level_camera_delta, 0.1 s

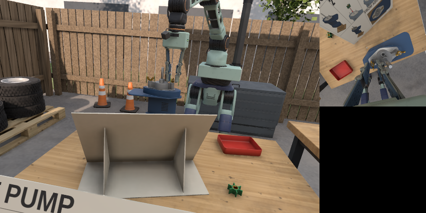R 67 162 860, 0 100 0, -95 0 32, 25. Base. Camera 479, 2 33 94, 100 -7 0

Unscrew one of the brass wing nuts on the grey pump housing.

R500500500500499500475
